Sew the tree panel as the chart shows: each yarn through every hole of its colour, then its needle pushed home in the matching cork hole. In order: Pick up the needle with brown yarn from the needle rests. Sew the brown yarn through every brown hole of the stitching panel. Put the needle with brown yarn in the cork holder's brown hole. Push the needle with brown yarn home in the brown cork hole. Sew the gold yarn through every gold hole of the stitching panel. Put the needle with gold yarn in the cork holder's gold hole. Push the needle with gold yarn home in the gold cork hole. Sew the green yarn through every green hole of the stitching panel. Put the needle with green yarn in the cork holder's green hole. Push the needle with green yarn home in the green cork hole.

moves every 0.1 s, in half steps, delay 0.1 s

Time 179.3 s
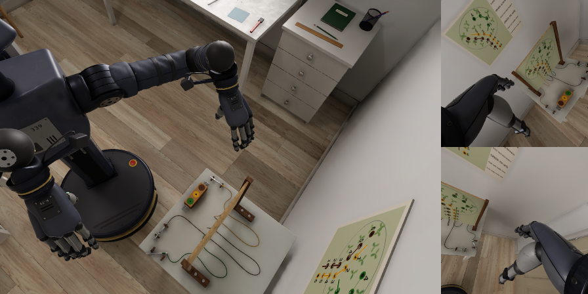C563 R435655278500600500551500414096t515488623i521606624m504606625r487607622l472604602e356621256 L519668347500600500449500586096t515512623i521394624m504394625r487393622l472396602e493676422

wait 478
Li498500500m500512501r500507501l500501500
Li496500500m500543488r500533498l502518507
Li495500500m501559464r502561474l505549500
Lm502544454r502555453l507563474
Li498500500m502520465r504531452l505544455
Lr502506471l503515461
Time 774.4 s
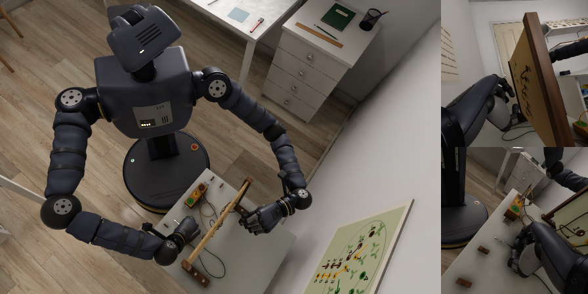C563 R487763292495600505563499578000t517535606i519556608m507543574r490540566l478539560e409684291 L534720293418555486541575552008t517469607i518436608m506457574r490460566l479461559e575731385

Rt500503500i500496500
hold
Rt500498500i500501500
Rt500500499i500498499l501500499
Rt501502498i501497498m500500497r500500497l501500497
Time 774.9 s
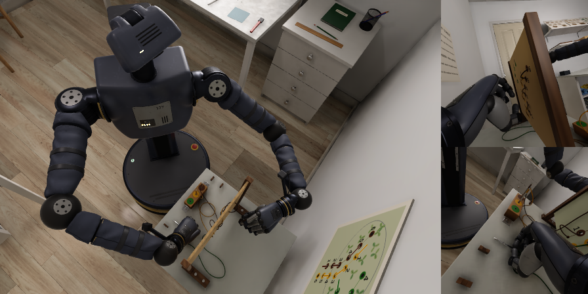C563 R487763292495600505563500578000t517537606i519553607m507543574r490540566l478539560e409684291 L534720293418555486541575552008t517469607i518436608m506457574r490460566l479461559e575731385

Ri501496499
Rm500500497
Ri500497499m500500497r500500497l501500498
Rt500503499m500500497l501500498
Rm500500497r500500497l500500498
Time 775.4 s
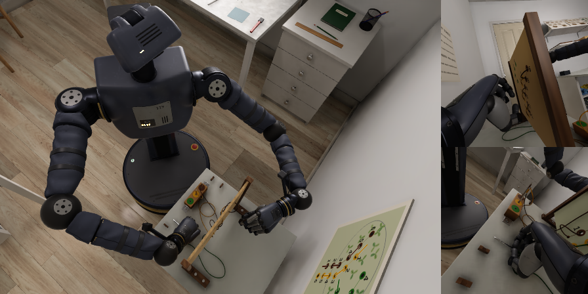C563 R487764292495600505563500578000t518537605i519551607m507544570r490540562l479539556e409684291 L534720293418555486541575552008t517469607i518436608m506457574r490460566l479461559e575731385

Rm500500497r500501497l500500498
hold
Rm500501497l500501498
hold
Rr500501499
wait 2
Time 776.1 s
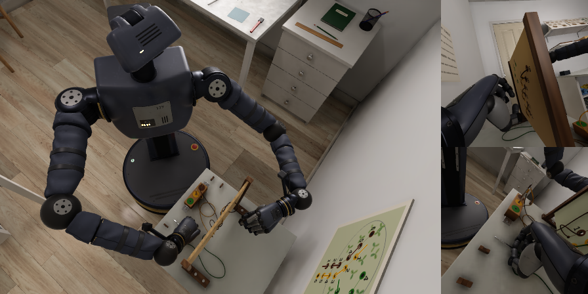C563 R487764292495600505563500578000t518537606i519552607m507545564r490541558l478540553e409684291 L534720293418555486541575552008t517469607i518436608m506457574r490460566l479461559e575731385

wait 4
R500498498
R500492498
R500482498
R500476500
R500470500
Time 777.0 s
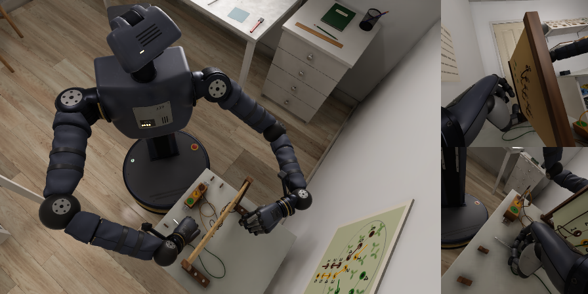C563 R487761292495600504563500578000t518537606i519552607m507545564r490541558l478540553e408683291 L534720293418555486541575552008t517469607i518436608m506457574r490460566l479461559e575731385

R500472502
R500482500
hold
hold
hold
hold
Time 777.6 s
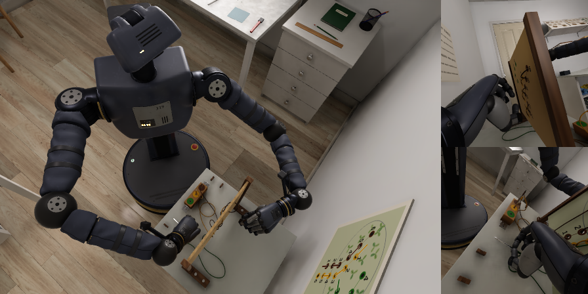C563 R487757292495600504563500578000t518537606i519552607m507545564r490541558l478540553e407679291 L534720293418555486541575552008t517469607i518436608m506457574r490460566l479461559e575731385

R497482510489484491500 L490476493501484484500
R493466516477470479500 L477456485502468468500
R491458519471464474500 L475454489502464462500
R491462519471462474500 L478466495502468460500
R495464516473462475500 L478470497504480462500
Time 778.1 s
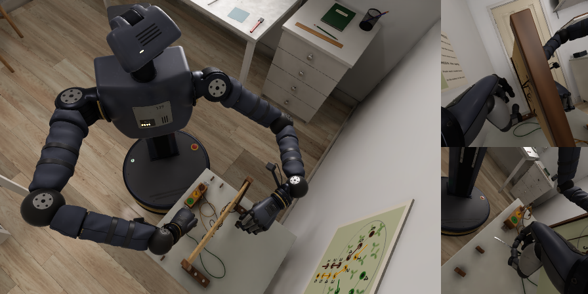C563 R486750295511599488545506589000t518537606i519552607m507545564r490541558l478540553e402675291 L530713290436572472545564562008t517469607i518436608m506457574r490460566l479461559e580723389

R495466514473464477500e470472506 L478472501504492468500
R495468512471464476500e468472508 L486482501503498482500
R493470512471462476500e466482508 L494494502502498494500e504486496
R495472510473462477500 Le504490504
R496472508471464478500
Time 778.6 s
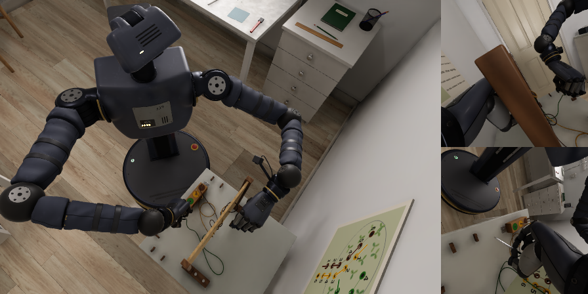C563 R485741298539587472515524596000t518537606i519552607m507545564r490541558l478540553e393668292 L527709290453583470552553567008t517469607i518436608m506457574r490460566l479461559e585713388

R496476508471464478500
R496476506471462478500i501496498r500501499l500501500
R496478504471462480500
R498478504471462480500
R500480504469462480500
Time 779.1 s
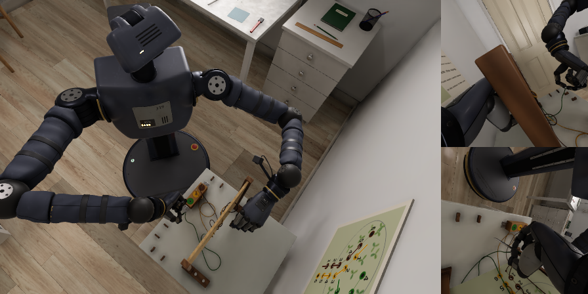C563 R486733299566568469491549587000t518537606i520551607m507545564r490542557l478541552e384667294 L527709290453583470552553567008t517469607i518436608m506457574r490460566l479461559e585712389

R500482502469462480500
R500482500471462480500
R500484496471462480500
R502486496469462482500
R504486496469462482500
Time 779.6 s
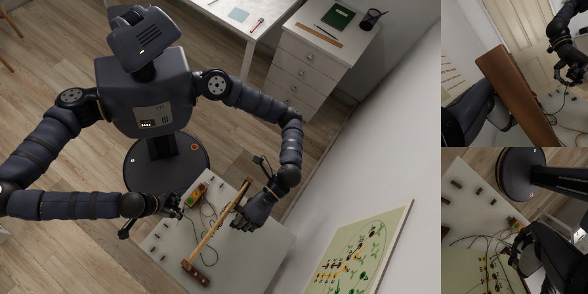C563 R487728299587545480475574563000t518537606i520551607m507545564r490542557l478541552e376670295 L527709290453583470552553567008t517469607i518436608m506457574r490460566l479461559e585712389

R506486494469462482500
R506486492471460481500
R507486490471460483500
R509484487471460483500
R511482489471458483500e502516498
